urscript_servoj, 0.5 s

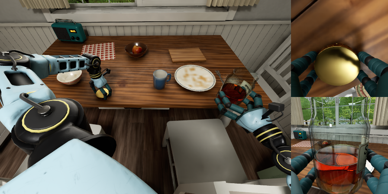R joints 36 28 -50 103 -97 17 -127, 564 76 236, 47 88 1, 88 -47 0, 73, tips 19 -45 131, 19 44 131, -19 44 131, -19 -44 131. L joints 84 103 -110 86 -86 63 -97, 313 621 15, 0 0 -100, 18 -98 0, 66, tips 19 38 131, 19 -44 131, -19 -46 131, -19 38 131. Torso joints 650. Camera 138 59 588, 44 48 -76, 72 -69 -2
servoj([0.6369, 0.4810, -0.8715, 1.7901, -1.7011, 0.2897, -2.2117]) # right
rq_move(89) # right
set_thumb([0.019, -0.045, 0.131]) # right
set_index([0.019, 0.044, 0.131]) # right
set_middle([-0.019, 0.044, 0.131]) # right
set_ring([-0.019, -0.044, 0.131]) # right
servoj([1.4589, 1.7905, -1.9166, 1.4992, -1.5034, 1.0948, -1.6980]) # left
rq_move(104) # left
set_thumb([0.019, 0.038, 0.131]) # left
set_index([0.019, -0.044, 0.131]) # left
set_middle([-0.019, -0.046, 0.131]) # left
set_ring([-0.019, 0.038, 0.131]) # left
set_torso([0.650])

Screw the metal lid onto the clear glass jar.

servoj([0.6378, 0.4821, -0.8701, 1.7921, -1.7082, 0.2898, -2.2050]) # right
rq_move(123) # right
set_thumb([0.019, -0.010, 0.124]) # right
set_index([0.019, -0.008, 0.115]) # right
set_middle([-0.019, -0.008, 0.115]) # right
set_ring([-0.019, 0.007, 0.115]) # right
servoj([1.4761, 1.8451, -1.8329, 1.5735, -1.5408, 1.1951, -1.5099]) # left
rq_move(155) # left
set_thumb([0.019, 0.002, 0.120]) # left
set_index([0.019, 0.010, 0.112]) # left
set_middle([-0.019, 0.009, 0.113]) # left
set_ring([-0.019, -0.012, 0.110]) # left
